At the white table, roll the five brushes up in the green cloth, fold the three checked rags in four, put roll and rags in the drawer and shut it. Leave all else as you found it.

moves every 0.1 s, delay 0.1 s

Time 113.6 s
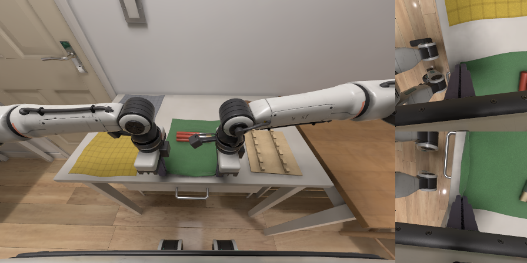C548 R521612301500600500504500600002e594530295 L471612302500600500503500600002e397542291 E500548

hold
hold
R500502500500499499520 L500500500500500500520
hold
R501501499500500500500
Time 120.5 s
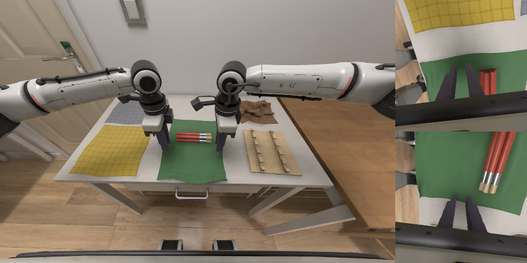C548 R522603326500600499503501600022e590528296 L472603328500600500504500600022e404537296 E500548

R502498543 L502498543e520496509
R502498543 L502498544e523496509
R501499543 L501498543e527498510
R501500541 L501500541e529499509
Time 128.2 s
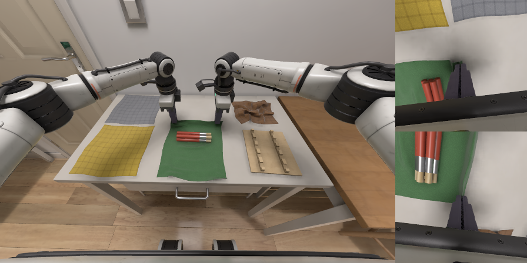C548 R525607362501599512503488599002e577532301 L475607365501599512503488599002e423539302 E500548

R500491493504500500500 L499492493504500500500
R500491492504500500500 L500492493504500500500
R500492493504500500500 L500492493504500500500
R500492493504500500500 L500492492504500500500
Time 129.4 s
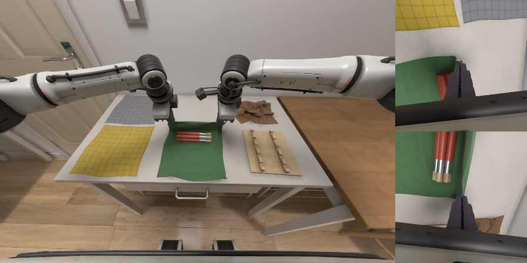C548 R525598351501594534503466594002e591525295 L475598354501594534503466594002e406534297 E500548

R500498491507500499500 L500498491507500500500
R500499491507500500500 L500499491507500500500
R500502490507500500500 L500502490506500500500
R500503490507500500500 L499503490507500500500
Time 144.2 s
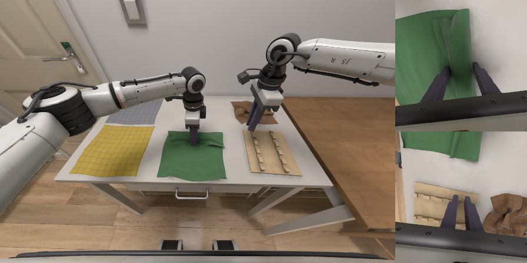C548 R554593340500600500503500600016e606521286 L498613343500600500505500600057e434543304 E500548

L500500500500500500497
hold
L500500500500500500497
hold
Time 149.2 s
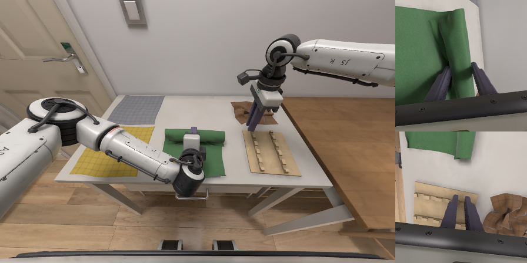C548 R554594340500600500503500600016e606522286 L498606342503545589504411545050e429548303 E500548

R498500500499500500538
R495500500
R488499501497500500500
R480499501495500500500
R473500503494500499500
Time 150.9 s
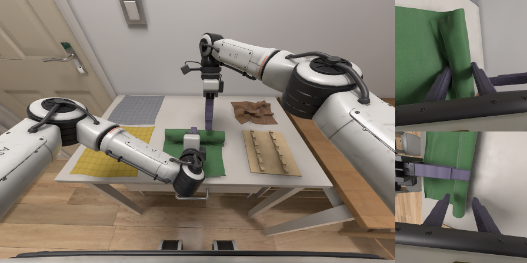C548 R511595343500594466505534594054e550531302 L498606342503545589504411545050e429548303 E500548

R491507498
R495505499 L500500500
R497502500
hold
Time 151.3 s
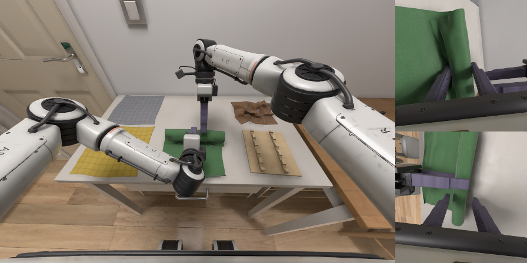C548 R508597342500594466505534594054e548532301 L498606342503545589504411545050e429548303 E500548

R500500500
hold
hold
hold
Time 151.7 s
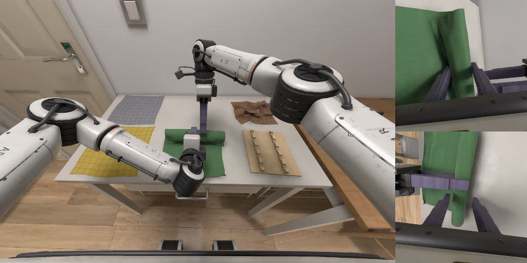C548 R508597342499594466505534594054e547532301 L498606342503545589504411545050e429548303 E500548

R500501500
R500504499
R500506497
R500508496
R500510496
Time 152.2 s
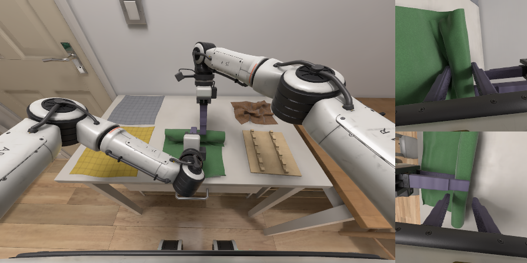C548 R508599341500594466505534594054e548532301 L498606342503545589504411545050e429548303 E500548

R500511495500501500500
R500511495
R500511496
R500511496
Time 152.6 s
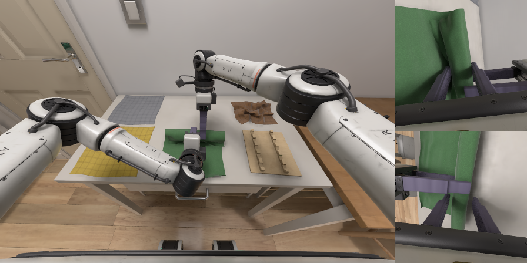C548 R508604339499594466506534594054e552534302 L498606342503545589505411545050e429548303 E500548

R500511495
R500511496
R500509497
R500507497
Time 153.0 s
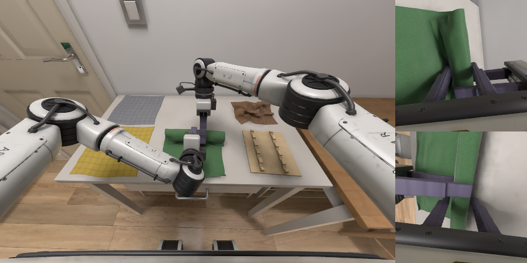C548 R508609337499594466506534594054e555537302 L498606342503545589504411545050e429548303 E500548

R500504498
hold
hold
R500500500500500500497
R500500500500500500496
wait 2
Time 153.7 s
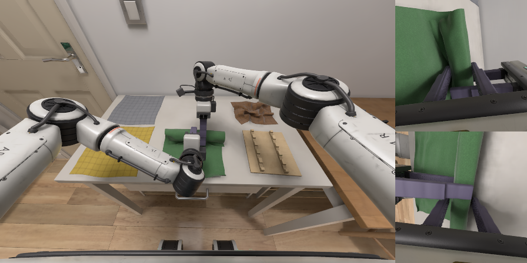C548 R508610337499594466506534594054e555537302 L498606342503545589504411545050e429548303 E500548

hold
R500500500500500500497
hold
R500500500500500500497
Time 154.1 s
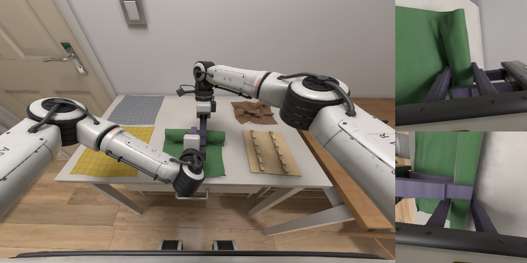C548 R508610337499594466506534594047e555537302 L498606342503545589504411545050e429548303 E500548

hold
R500500500500500500497
hold
R500500500500500500497
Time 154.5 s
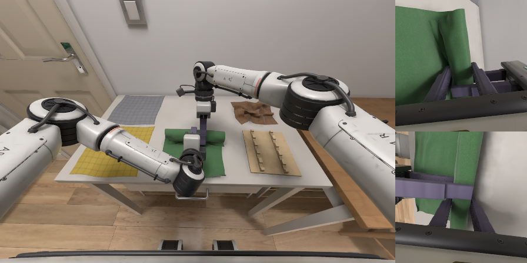C548 R508610337499594466506534594041e555537302 L498606342503545589504411545050e429548303 E500548

hold
R500500500500500500497
hold
R500500500500500500497
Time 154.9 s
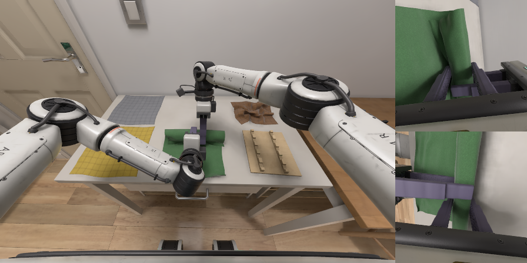C548 R508610337499594466506534594036e555537302 L498606342503545589504411545050e429548303 E500548

hold
R500500500500501500497
hold
hold
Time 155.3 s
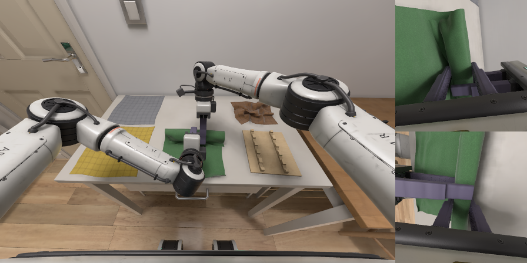C548 R507610337499594466506534594033e555538302 L498606342503545589504411545050e429548303 E500548

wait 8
R500499501 L500499499500500500510
hold
R500498500 L500498499
R500498500500500500497
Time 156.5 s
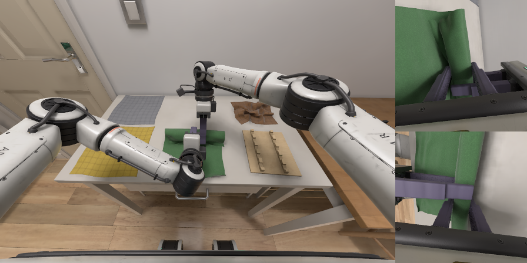C548 R508610337499594466506534594032e555537302 L498605342503545589504411545060e429548303 E500548

R500498500500500500508 L500500500
hold
hold
hold
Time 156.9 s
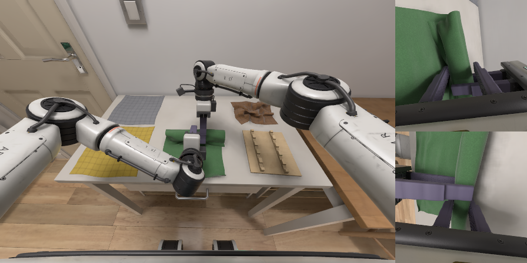C548 R508610337499594466506534594031e555537302 L498605342503545589504411545060e429548303 E500548

hold
hold
L500500499
L500499498
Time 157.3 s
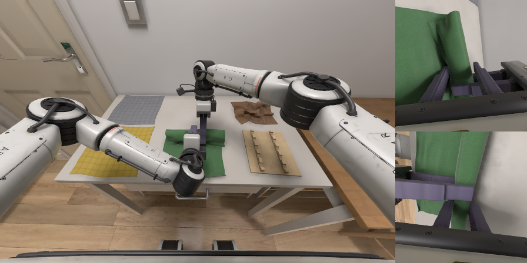C548 R508610337499594466506534594032e555537302 L498605342503545589504411545060e429548303 E500548

L500498496
L500496493
L499495491
L499494490
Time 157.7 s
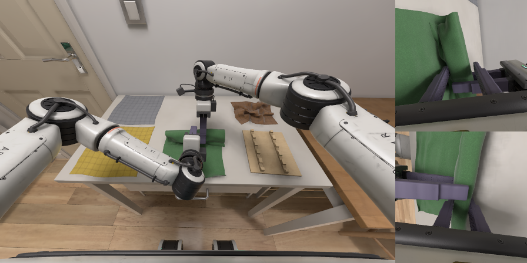C548 R508610337499594466506534594030e555537302 L498604339503545589505411545060e429548303 E500548

R500500500500500500508 L500493489e503496502
L500493488
L499494489
L498494489
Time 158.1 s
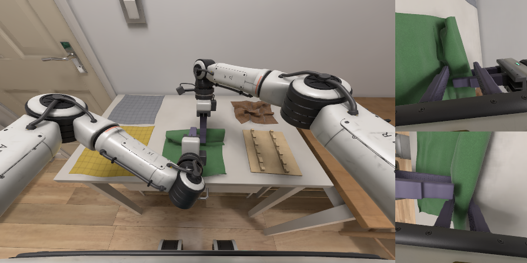C548 R508609337499594466506534594029e555537302 L498600334503545589504411545060e430546303 E500548

L494495489499500500500
L489495490497500500500
L480494493495500500500
L472494494493500500500
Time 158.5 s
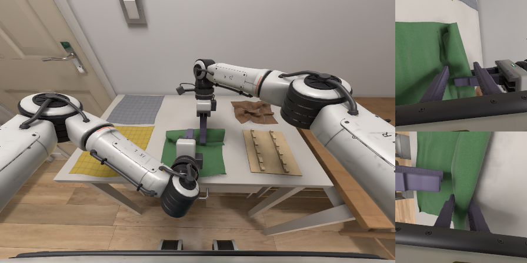C548 R508609337499594466506534594029e555537302 L492598329503549587505413549060e425545302 E500548

L468493495492499500500e462483491
L467494495492499501500
L467494496492500501500
L467494496492500500500
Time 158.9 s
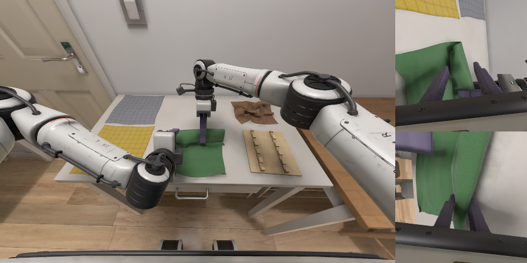C548 R508609337499594466506534594029e555537302 L478595328503559580505420559060e407538297 E500548

L471494496493500500500
L477495497494500500500
L486498498496499500500
L493499500
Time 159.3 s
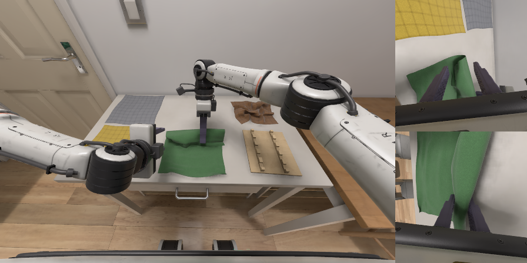C548 R508609337499594466506534594029e556537302 L468593326503566575505425566060e394534289 E500548

R500500500500500500508
hold
hold
hold
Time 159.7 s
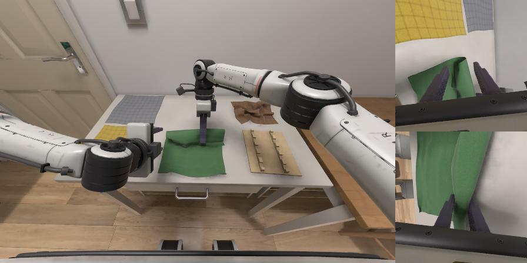C548 R508609337499594466506534594029e555537302 L467593326502566575504425566060e393534289 E500548

hold
hold
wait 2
L499500500499500500500
R500500500501500501500 L498500500498500500500
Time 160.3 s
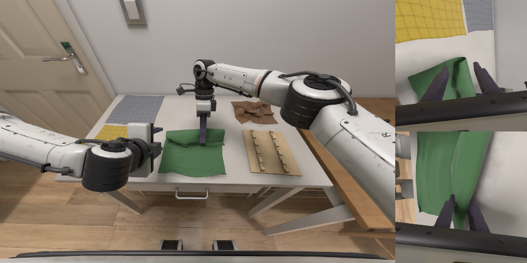C548 R508609337499594466506534594029e555537302 L467593326502567575504425567060e393534289 E500548

R500501501503500501500 L494500502496500500500
R500502502504500500500 L491500503494500500500
R500504502505499500500 L489500505492500500500
R500504501506499500500e511493500 L487500506490500500500e486488486
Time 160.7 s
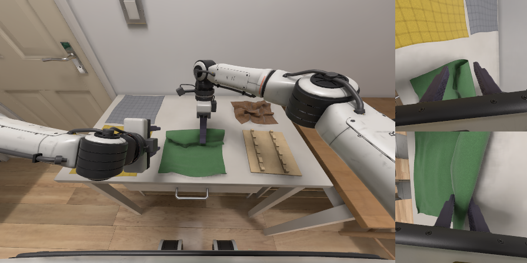C548 R507610337499595470506530595029e558536302 L464593327502572569504431572060e390532286 E500548

R500504501507500500500 L486500506489500500500
R500505501507500500500 L486501505489501499500
R500505502507500500500 L487501506490501498500
R501505502507500500500 L488501506490501497500
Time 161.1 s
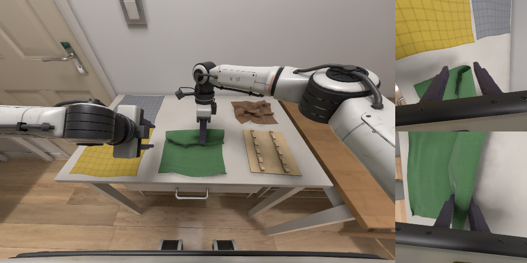C548 R507611338499598480505520598030e563533302 L458593330503582557505443582060e383528280 E500548

R500504502507500500500 L489502506490501497500
R500505502507500499500 L489502506490501496500
R500505502508500499508 L489502506490502496500
R500505502508500500500 L489502506491502496500
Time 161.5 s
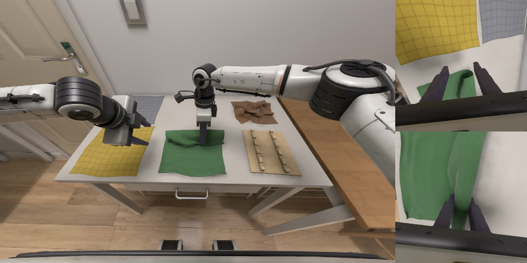C548 R507612339500600492505508600031e568530302 L453594333509591541504458591060e378528274 E500548

R501505503508501500500 L490502507491501496500
R501504503508501500508 L491502506491501495500
R501502503509500499500 L492502506491502495500
R500501502509500499500 L492502505491502495500
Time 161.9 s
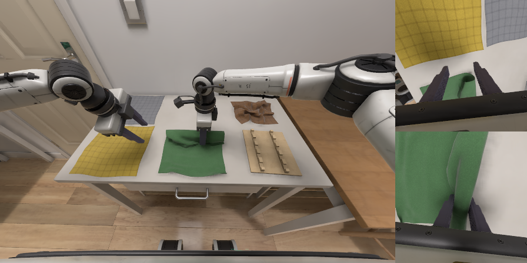C548 R507612339499600503506497600032e571529302 L449595335516594530503469595060e377528272 E500548

R500500502509500500500 L493502505491501495500
R500500502509500500500 L492503505491501494500
R500499502509500500500 L493503505491501494500
R500498503510500500500 L493503505492501494500
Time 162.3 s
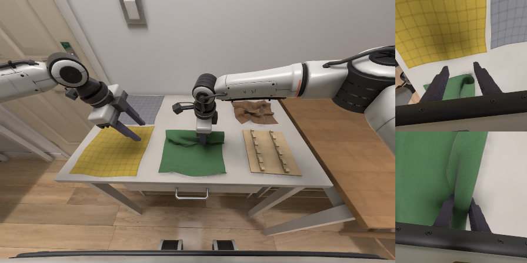C548 R507612340500599517505483598032e574526301 L446596337525596515504483599060e377530272 E500548

R500498503511500500500 L494504505493501493500
R500498502511500500500 L494504504493501493500
R500497502510500500500e500489498 L494504503494500493500
R500497503510500500500 L495504503495500494500
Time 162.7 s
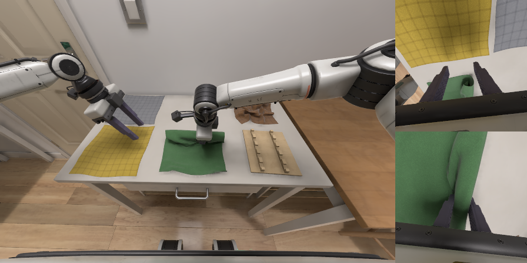C548 R507611341500594533505467594032e576523300 L443597339535594504504494600060e378532274 E500548

R500498502509500499500 L496504503496500495500
R500498501507500499500 L498503503497500496500
R500498501505500500500 L498502501499500497500e500500500
Le499498499
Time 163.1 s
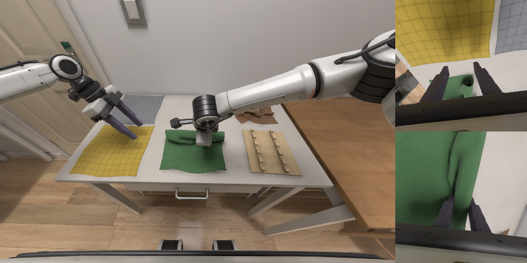C548 R507610342501590544505456589032e575520300 L442599341542591498504500600060e379534275 E500548

L500500500500500500500
hold
hold
hold
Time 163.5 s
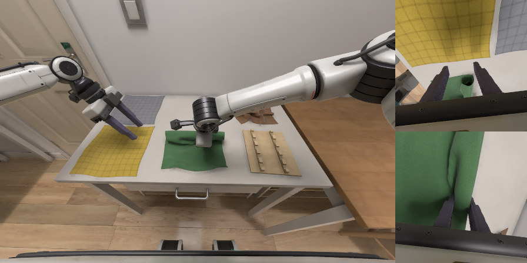C548 R508610342501589545505455589031e574520300 L442599340542591498504500600060e379534275 E500548

hold
hold
hold
hold
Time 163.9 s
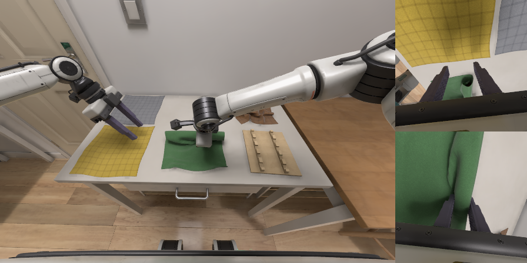C548 R507610342501589545505455589031e574520300 L442599341542591498504500600060e379534275 E500548

R500499498500500500519
R500499496
R500498496
R500498497
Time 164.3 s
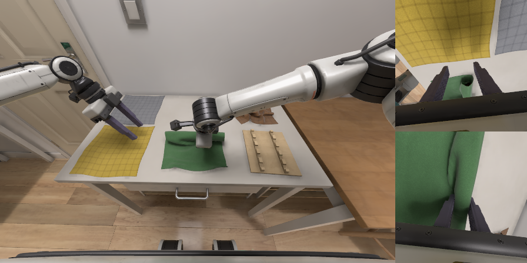C548 R507610341501589545505455589030e575520300 L442599341542591498504500600060e379534275 E500548

R500499498
hold
hold
hold
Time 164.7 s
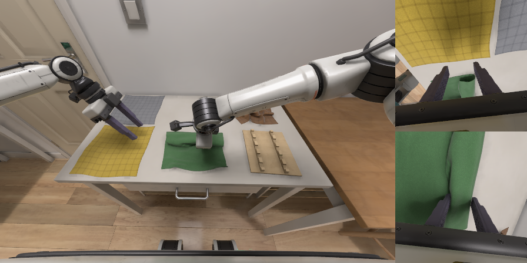C548 R507610340501589545505455589050e575519300 L442599341542591498504500600060e379534275 E500548

hold
R500499500
R500498499
R500495498
R500493496
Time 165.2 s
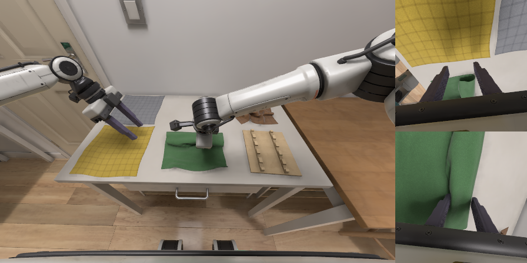C548 R507609340501589545505455589050e575519299 L442599341542591498504500600060e379534275 E500548

R500490495
R500488494
R500488494
R500488494
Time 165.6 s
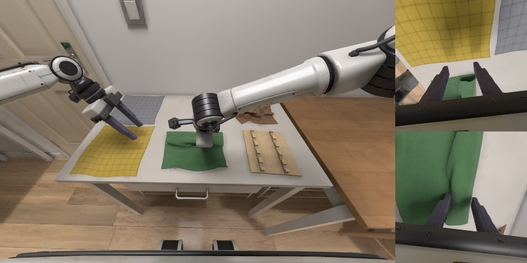C548 R507605338501589545505455589050e576517299 L442599341542591498504500600060e379534275 E500548

R499488494499500500500
R498489495498500500500
R496492498495500500500
R494495500491501500500
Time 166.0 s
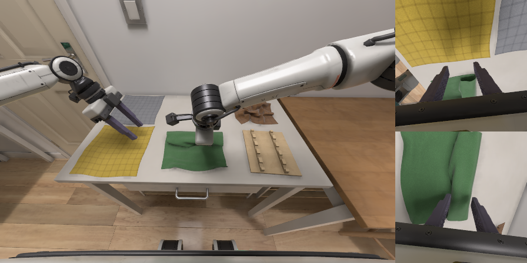C548 R507600335501590543505457590050e577514298 L442599341542591498504500600060e379534275 E500548

R492496502489501500500
R492497503488500500500
R492498504487500500500
R491498504487500500500
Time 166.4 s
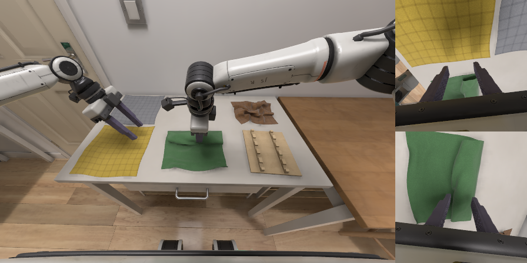C548 R504598336501596527506473596050e574515299 L442599341542591498504500600060e379534275 E500548

R491498503487500500500
R491498503487500501500
R492498503489500500500
R494498502492500500500
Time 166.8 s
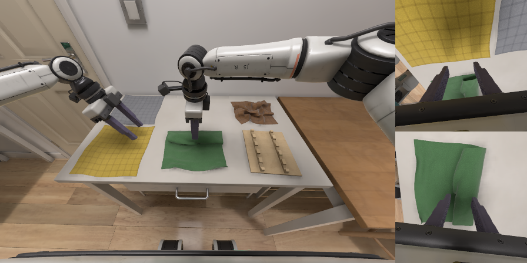C548 R500597338500600507506493600050e567519301 L442599341542591498504500600060e379534275 E500548

R496499501495500500500
hold
hold
R500500501
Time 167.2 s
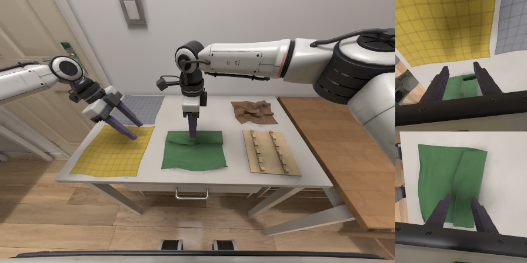C548 R498596338500600500506500600050e563521301 L442599341542591498504500600060e379534275 E500548

hold
hold
R501500499500500500497 L501500499500500500497
R503500497 L503500497500500501496
R508500492 L509499492500500505500
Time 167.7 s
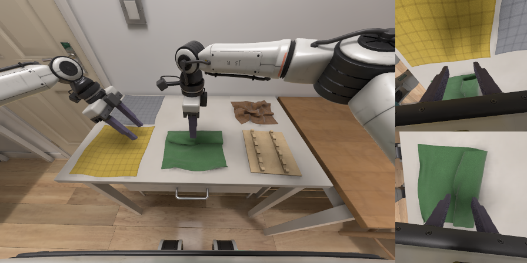C548 R498596338500600501506499600050e563521301 L442599340542591498504500600060e379534275 E500548

R513501486499500500497 L515498486500500508500
R518502481 L521498481500500510497
R521502479500499500497 L525499478500500512500
R522501477 L527499477500500513497e514486515
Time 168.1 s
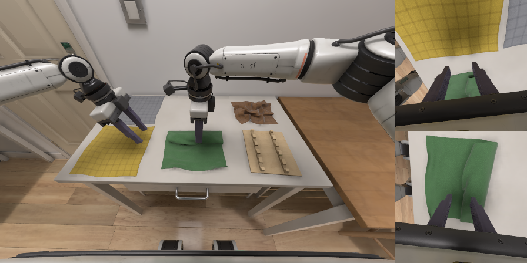C548 R505597331500600500506500600041e571520300 L449599333530595499504500600053e380532276 E500548

R522501477499499500497 L526498477500500513500e518485518
R522502477 L525498476500500513497e522486520
R521503477499500500497 L526500477500499512500e525487521
R520505479 L524502479500499510497
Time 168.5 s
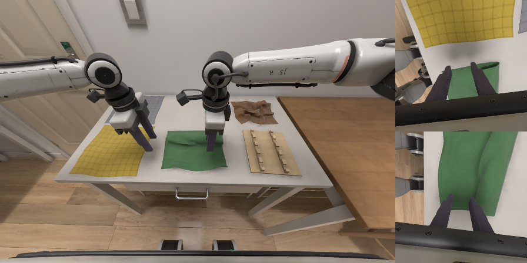C548 R514598321500600500504500600035e583518297 L461598323510599500503500600047e388525283 E500548

R517508482500499500497 L520506481499500508500
R513511485 L516511484499500504497
R510514488499500500497e508502497 L513515486500500501500
R507516491 L510517488500500500497
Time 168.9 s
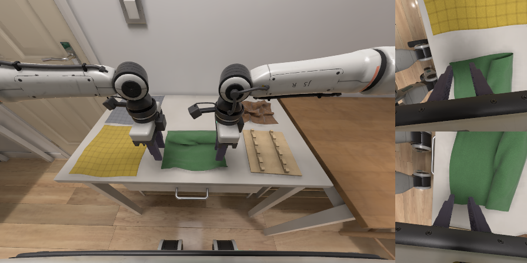C548 R521601313499600500504500600029e592519294 L469601315500600500503500600041e398523291 E500548

R506515492500500500497 L508517491
R504514494 L506515494500500500497
R502512497500500500497 L504512497
R501511499 L501512499500501500497
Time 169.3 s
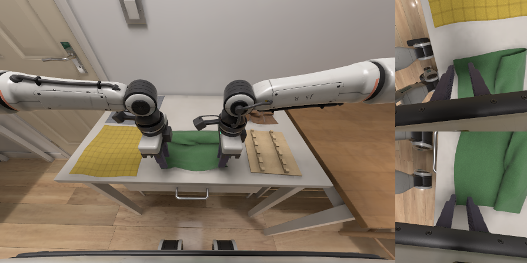C548 R523609310499600500504500600023e594522294 L472609311500600500503500600035e401527293 E500548

R501511500 L500511500
R500509501 L500509500500500499497
R500507500 L500507500
R500505500 L500505500500500500497
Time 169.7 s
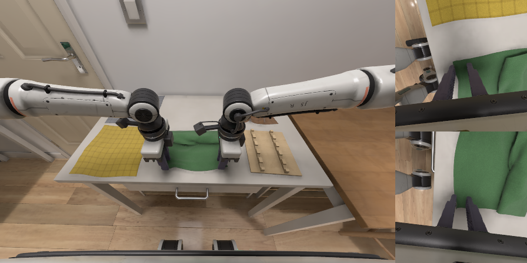C548 R523613310500600500504500600023e594524294 L472613311501600500503500600029e401529293 E500548

hold
R500500500500500500497 L500500500500500500497
R499500500500500500496
R499500500500500500509 L500500500500500500497
